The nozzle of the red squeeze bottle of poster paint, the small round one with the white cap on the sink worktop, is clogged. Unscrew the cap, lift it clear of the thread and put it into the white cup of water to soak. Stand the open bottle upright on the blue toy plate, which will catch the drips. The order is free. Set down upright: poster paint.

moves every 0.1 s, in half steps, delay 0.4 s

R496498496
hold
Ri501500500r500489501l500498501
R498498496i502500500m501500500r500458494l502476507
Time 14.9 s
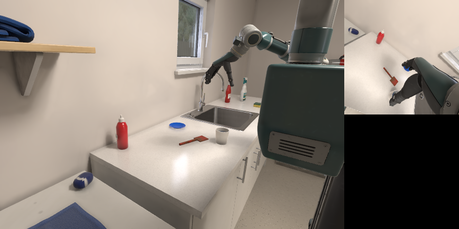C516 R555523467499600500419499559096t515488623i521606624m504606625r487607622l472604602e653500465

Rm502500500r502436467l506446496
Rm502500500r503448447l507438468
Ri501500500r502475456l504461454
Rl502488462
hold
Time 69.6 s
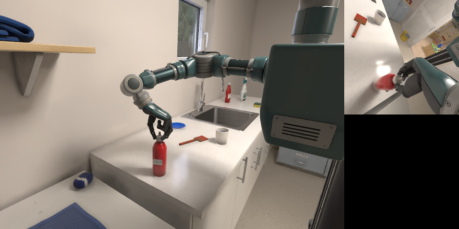C516 R491571421501599490599501517017t517526624i523561625m505555624r489542556l478542551e535504455

hold
R498512498
R498510498
R498504498
R500496496
R500490496
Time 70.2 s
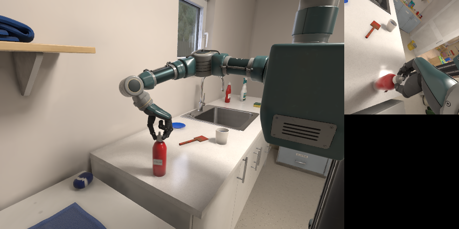C516 R491571421503600491594500533017t517526624i523561625m505555624r489542556l478542551e533502453

R502482496
R502472496t500517495i499489496m501493496r500501499
R502468496
R502470496
R500478496i498490497m499492496
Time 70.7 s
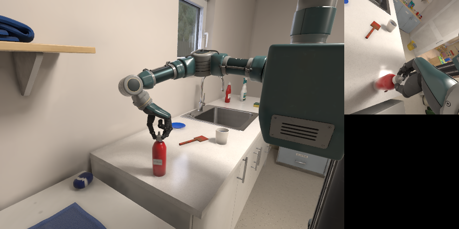C516 R491570422503599491594500533017t517526624i524562626m505555624r489542556l478542551e533502453

R500488498
hold
hold
hold
hold
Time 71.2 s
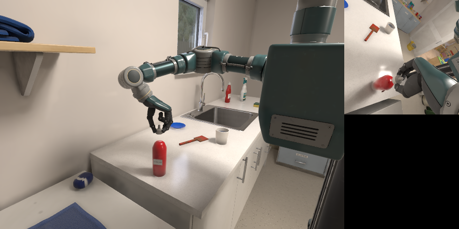C516 R491563421503599491594500533018t517525624i525561625m507556624r490543555l478542551e534499454

R510498505502508500500
R521498514502518500500e520494522
R540496531502532500500e539492541
R554494547504546500500t502517495e555496557
R569492560504558498500e578498571
R579494567504566498500e594496574
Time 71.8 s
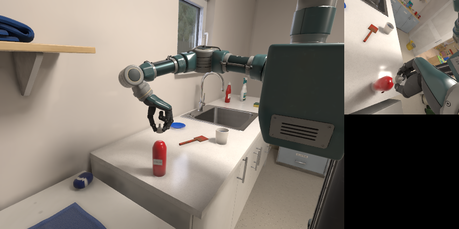C516 R492562422503600491596500529018t517525624i524562626m506556624r490543555l478542551e534498455

R585498569504570498500t502519495i497489496m500491496e610498573
R583500569506570499500t501517495m500492496e615498564
R583506569504570496500e620504554
R581510569504570496500i499490496e623508544
R581514569504572496500e626512535
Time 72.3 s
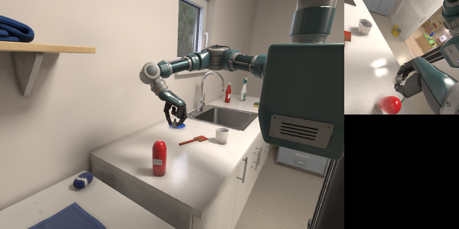C516 R508561437499600494598500482018t517525624i524562626m506556624r490543555l478542551e551496470

R581514569504570496500e630514525
R580516571502570496500e629520515
R580518571502570498500i498490497e632518503
R580522571502570498500t501521495i498489497m499491496e629518493
R581524569502570498500t501523493i497488496m499490495
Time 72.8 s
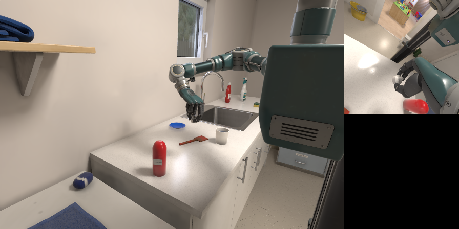C516 R529564457499600499567500426018t518525624i524561625m506555624r490543555l478542551e584497484

R582526571502570498500t502526492i497486495m499489494
R582528571502568500500m500489494
R580530571502562500500
R577534569500552500500t501525492
R569534562500536500500
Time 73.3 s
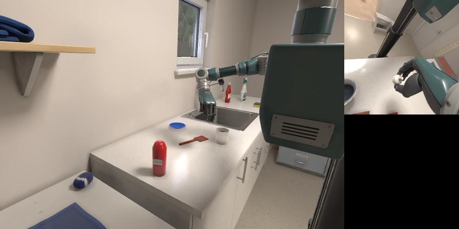C516 R550569477500600500510500400018t518526624i523562625m505555624r490543555l478542551e617502484

R558532551502522500500t500522493i498487495m500491495
R541524536502510500500t500525491i498485494m500489494
R526516520t499518495i499489496m500493496
R511506507t499517495i499490497
R504502500
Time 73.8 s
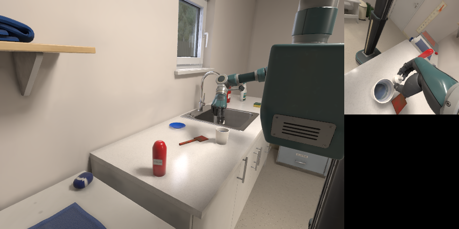C516 R570578495500600499464499407017t519526624i523562625m506555624r490543555l478542551e639508477

hold
hold
R498504496
R498512496
R498520498
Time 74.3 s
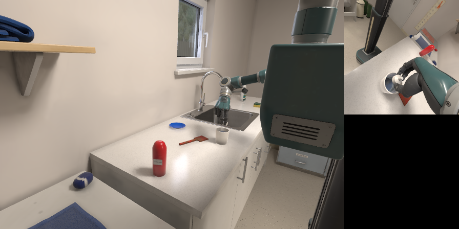C516 R575581500500600500462500408018t518526624i524562625m506555624r490543555l478542551e641508476

R496526498
R498528498
R500526496
R500518496
R500510496
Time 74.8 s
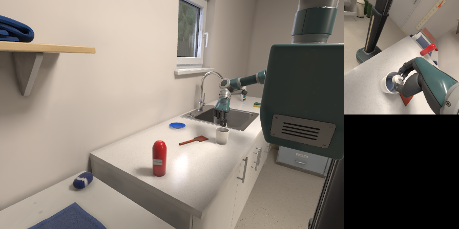C516 R575585500500600500462500408018t518526624i524562625m506556624r490543555l478542551e640509476

hold
hold
hold
hold
hold
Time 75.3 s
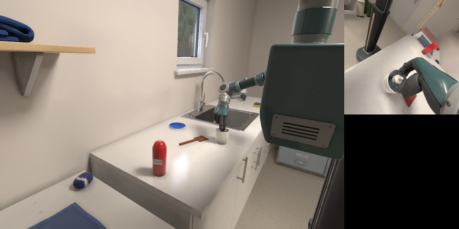C516 R574590500500600500462500408018t518526624i524562625m506556624r490543555l478542551e638509477

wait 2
Rt500509498i499495498m500496498
Rt500499500i500499500m500499500
Ri500501500m500501500
Rt500499500i500502500m500502500
Rt500499500i500503500m500503500
Rt500498500i500503500m500503500
R500498498t499496500i500506500m500510500r500499504l500499503
Rt498498500m500511501
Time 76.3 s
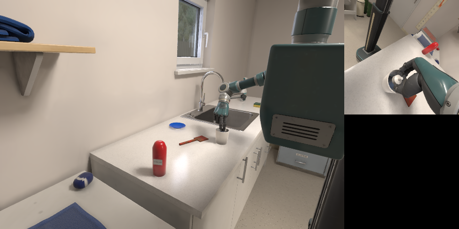C516 R574590500500600500462500408021t518523624i525563626m506556624r490543555l478542551e638509477

Rt498501500i499503500r500498507l501498506
Rt498503501r500499504l500499504
R502496496t498503500r500500502l500500503
R502490496t499502500r500500502l500500502
R500482496
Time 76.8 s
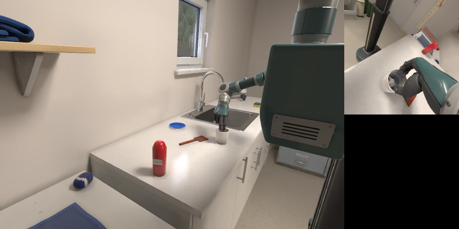C516 R574590500500600500462500408033t517520624i524570625m506567625r490542559l478541553e638509477

R500472496r500500502
R500466496500502500500r500500502l501500501
R500464496
R500470498
R500478498r500499501l500499501
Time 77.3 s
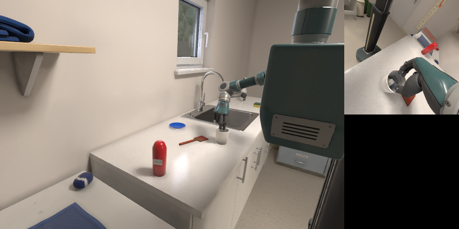C516 R574587500500600500462500408031t515524624i524570626m506570625r490541564l478540558e638509477

R500486498
R500494496
hold
hold
hold
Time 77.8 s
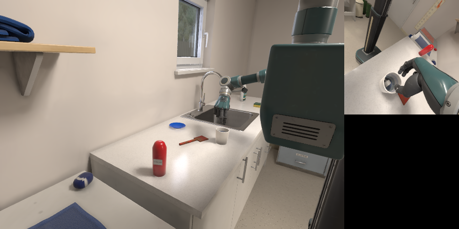C516 R574580500500600500461500408031t515524624i524570626m506570625r490540566l478539559e641509476

R493492491t500494500i500506500m500506500
R483482485t500489500i500511500m500512500
R468468473t500484500i500516500m500516500
R455458464500500498500t500482500i500517500m500517500
R443454457498504496500t500483500i500516500m500516500
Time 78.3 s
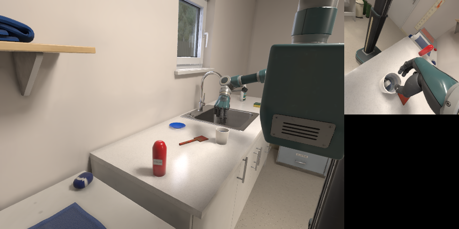C516 R574580500500600500461500408031t515524624i524570626m506570625r490540566l478539560e641508476

R440456455493508493500
R439466457487514491500
R441480459483520489500
R443490461479524486500
R445494461477526484500
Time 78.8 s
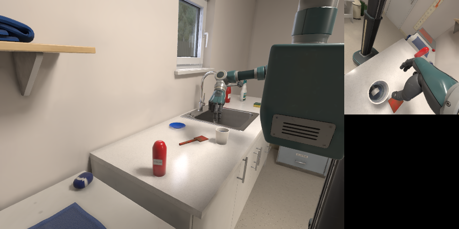C516 R564571492502600499459500409078t515501625i524593626m506593626r490540566l478539560e639508477

R445494461477528484500
R445494463477528484500
R447496461477526484500
R447498461477526482500
R447496463477526482500
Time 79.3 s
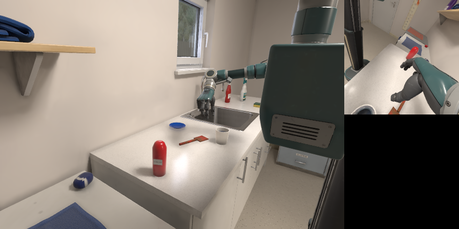C516 R549567482512597480442491419084t515497624i524596626m506596626r490540566l478539560e628507481

R447496463479528484500
R447496463479528484500
R447498461477526484500
R447498461477526484500e463492507
R447498461477528484500e468504503
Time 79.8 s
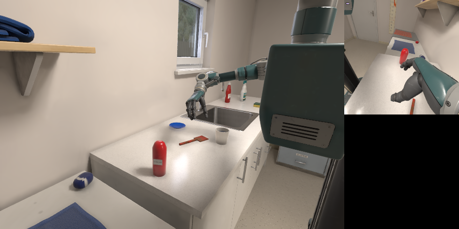C516 R535565472520588457423487438084t515497624i524596626m506596626r490540566l478539560e618508484

R449496462477528482500e476522502
R451498462477526482500e480538500
R449498462479526484500e484538499
R447500459479526484500e480536498
R445508457481524486500e478544496
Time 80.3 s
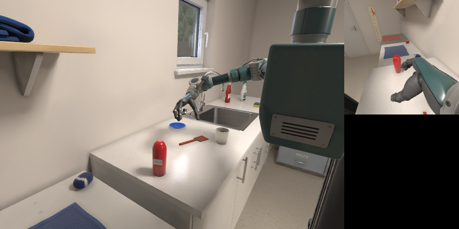C516 R520565462519574435408490462084t515497624i524596626m506596626r490540566l478539560e609509486

R442516455485518489500e466546495
R438530453491512493500e459556491
R434540450496508498500
R438546451498504498500e445552485
R445540457e449546484
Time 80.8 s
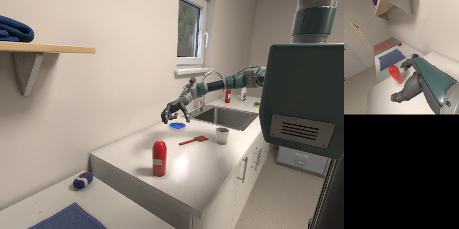C516 R506565451512558419401498484084t515497624i524596626m506596626r490540566l478539560e604518485

R461530467e461532487
R476518478e475514492
R491510489
hold
hold
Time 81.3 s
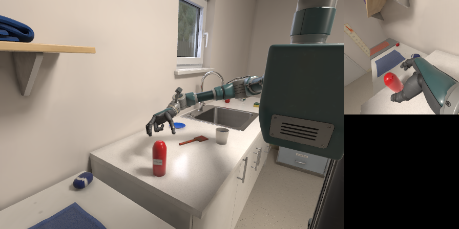C516 R490575440510554416401501488084t515497624i524596626m506596626r490540566l478539560e590532482

hold
R501502492t500503500i500498500m500498500
R501506486t500505500i500496500m500495500
R502512476500500502500
R503516470i500501500m500499500
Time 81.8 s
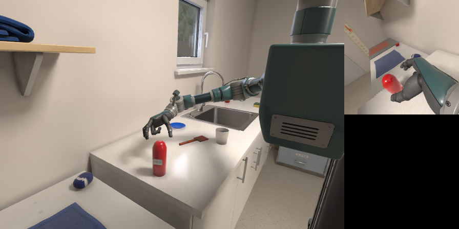C516 R488577438510554417401501489084t515497624i524596626m506596626r490540566l478539560e587533481

R503520464t500507501i500497500m500497500r500500499l501500499
R503522460t500502500i500501500m500499500r500501500l501500500
R504522458t500506500i500497500m500496500r500500499l501500499
R503520462t500497500i500499500m500501500r500500501l500500501
R505516468t500497500i500499500
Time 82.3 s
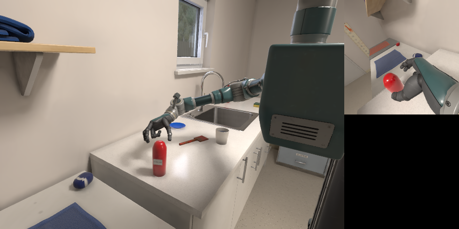C516 R488580434509554416401500489076t515502624i524593626m506592626r490540566l478539560e587535480

R504514474
R503510482
R501506488
hold
hold
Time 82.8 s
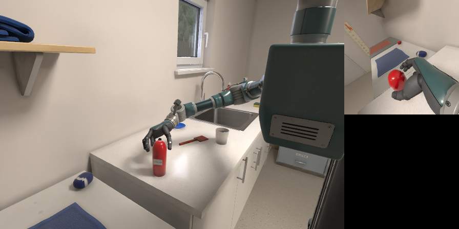C516 R489585425510554416401500489073t515503625i524591626m506591626r490540566l479539560e587538479

hold
Rt500503500i500497500m500495500
hold
Rt500503500i500497500m500495500
Rt500503500i500497500m500495500
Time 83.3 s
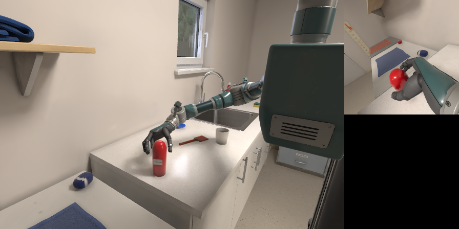C516 R489586423510554416401500489073t515503625i524591626m506591626r490540566l479539560e587539479

Rt500503500i500496500m500495500
Rt500503500m500495500
Rt500503500i500496500m500495500
Rt500503500i500496500m500495500
Rt500503500i500496500m500495500
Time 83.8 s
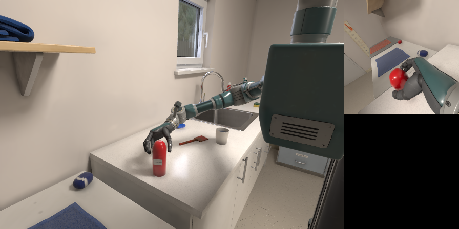C516 R489586423510554416401500489064t515507625i523587626m506585626r490540566l479539560e587539479

Rt500504500i500496500m500500499
Rt500499500i500495500
Ri500495500
Ri500495500
Ri500494500
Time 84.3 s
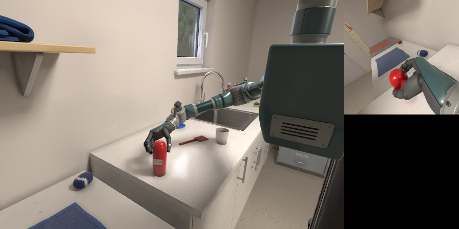C516 R489586423510554416401500489055t515510625i523581626m506579626r490540566l479539560e587539479

Rt500501500i500499500
Rt500506499i500497499m500498500r500500499l500500499
Rt500512499i500495499m500495500r500500497l501500497
Rt500515498i499493498m500494499
Rt501513499i499492499m500494499r500500497l501501497
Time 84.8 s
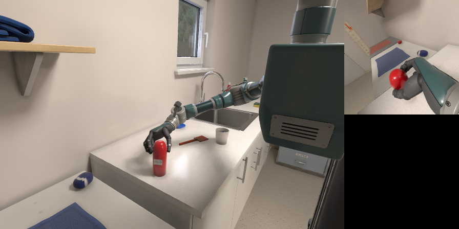C516 R489586423510554416401500489053t515509625i524575626m506580625r490540566l479539560e587539479

Rt501515499i499490499m500492499r500500497l501501497
hold
Rr500500497l500500498
Ri499490498r500500497l500500498
hold
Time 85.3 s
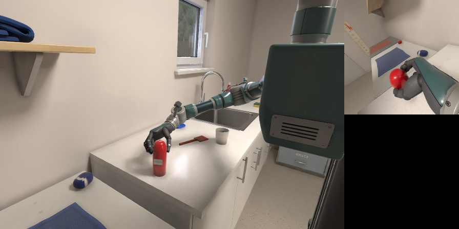C516 R489586423510554416401500489049t515513624i524574625m506578625r490540563l479539557e587539479

Rr500501497l500501498
R502500496
hold
Ri499491498r500501499l500501499
hold
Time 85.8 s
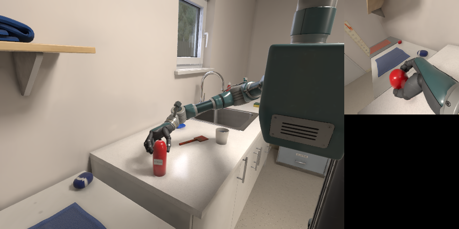C516 R489586423510554416401500489048t515512624i524573626m507577625r490540559l479540553e587539479

hold
R502498504t502515498r499501499
R503494510
R504488522e508490505
R505480533e509486507
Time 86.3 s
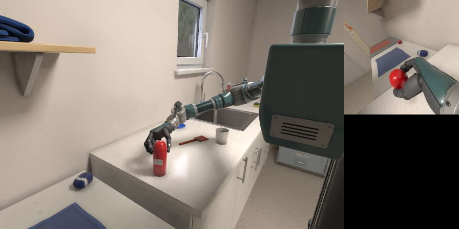C516 R490586423510554416401500489048t515512624i524573626m507577625r490541557l478541551e587539479

R508472545e513486507
R511468555500502502500e517482509
R515468565500504500500
R514472569500508500500
R516478574500514500500
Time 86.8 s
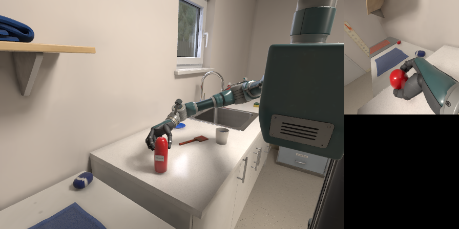C516 R491584429509554416401500489048t515512624i524573625m507577625r490542556l478542551e588538480

R518484578500522500500
R519488582500528500500
R521494584500532500500
R523498586500536500500
R521496586500538500500
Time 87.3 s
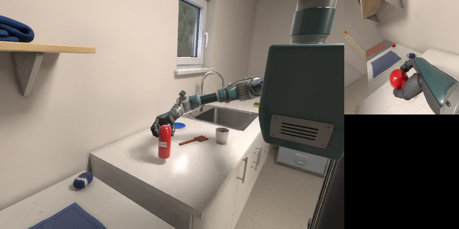C516 R494578448502554416400500497048t515512624i524573625m507577625r490542556l478542551e595533482

R521498586500538500500e547502494
R521498586500538500500t504516499m499493498r500501499e543506492
R523498586500538500500
R521496586500538500500
R519496584500538500500
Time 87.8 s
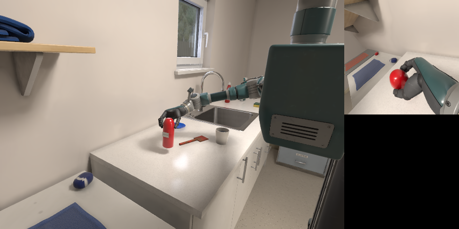C516 R498577471476554419404499528048t515512624i524573625m507577625r490542556l478542551e608531482

R521498584500538500500
R521498584502538500500
R521498584500538498500
R519496584500538498500
R519496584500538500500
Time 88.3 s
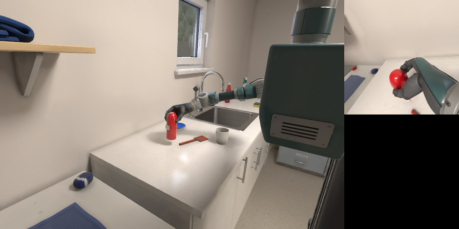C516 R502577495450553431419500559048t516512625i524573625m506577625r490543556l478542551e618531481

R519496584502538500500
R519496584502538500500t501516498
R519496584500538500500
R519498582500538500500
R517498580500534500500
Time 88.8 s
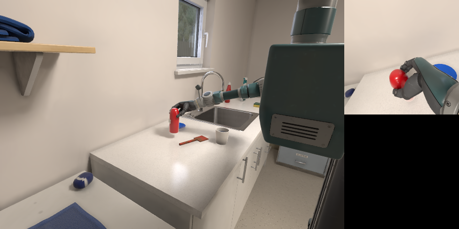C516 R507577519430553452443500582048t516512625i524573625m506577625r490543556l478542551e622529480

R516498578500528500500
R514502573500520500500
R514504567502514500500
R511504555
R508500543
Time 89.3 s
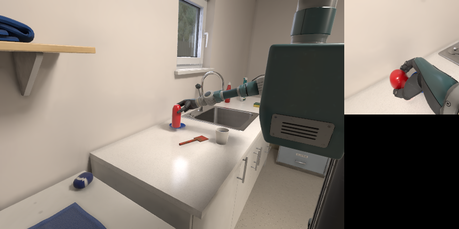C516 R511578543419553476472500596048t515512625i524573625m506577625r490543556l478542551e620527481

R506500527
R505500514
R504498504
hold
hold
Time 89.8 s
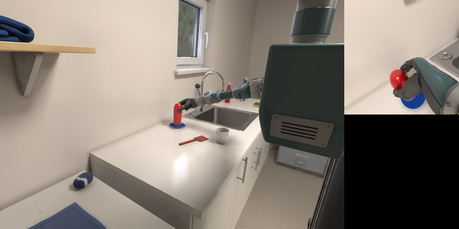C516 R514579559417553483480500598048t514512625i524573625m506577625r490543556l478542551e612532482

hold
hold
hold
R501492494
Rt504516499
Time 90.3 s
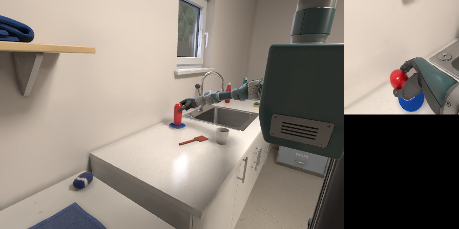C516 R514580561417553483480500598048t514512625i524573625m506577625r490543556l478542551e609533481

hold
hold
R500500496
R500506498500502498500
R502514498
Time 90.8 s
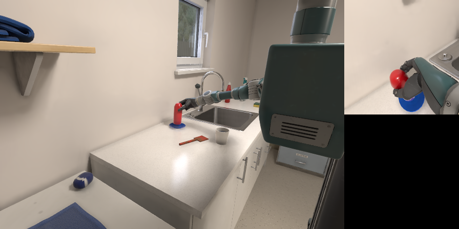C516 R514580560417553483480500598048t515512625i524573625m506577625r490543556l478542551e610533482

R502516498
R502518496t502516498m501493498
R502514496
R501510494
R500504496
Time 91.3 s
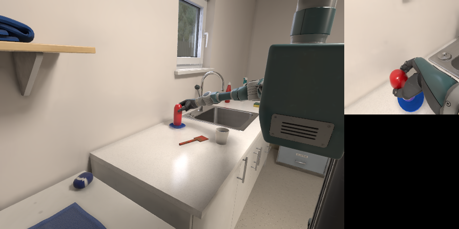C516 R514582561417554484481500598048t516512625i524573625m506577625r490543556l478542551e608534481

hold
hold
Rt500512499i499494499m499495499
Rt500504500i500498500m500498500
R501498494t500499500i500501500m500501500
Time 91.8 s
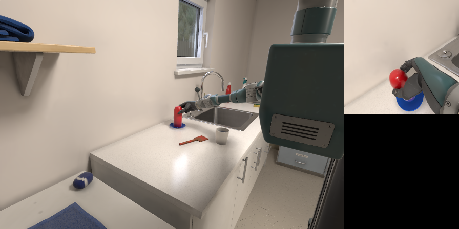C516 R514585561417554484481500598048t517512625i524573625m507577625r490543556l478542551e606537480

Rt500499500i500501500m500501500
R501496494t500499500i500502500m500502500
Rt500498500i500502500m500502500
R500494496t499495500i500507500m500506500r500499501l500499501
Rt499490500i499515500m500511500r500499502l500498504
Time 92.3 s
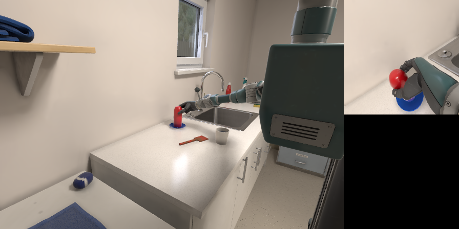C516 R514586561417554484481500598051t517510625i524574626m507578625r490543556l478542551e606537480

Rt499487499i499519499m500515500r500498506l500499503
Rt499491499i500514499m499512500r500499504l501499506
R506492497t499497500
R512488497i500502500r500498503l501499504
R522484500m500501500r500498503l500500502
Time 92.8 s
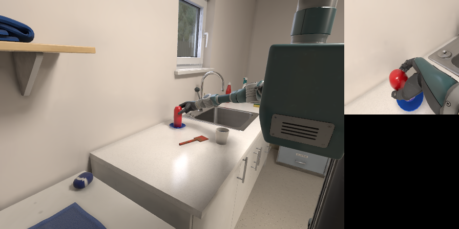C516 R514585561417554484481500598068t516503625i524586626m507587625r490542557l478540553e606537480

R530478501r500499503
R538470501
R544466500r500501501
R547458494r500501501
R549450488r500501501
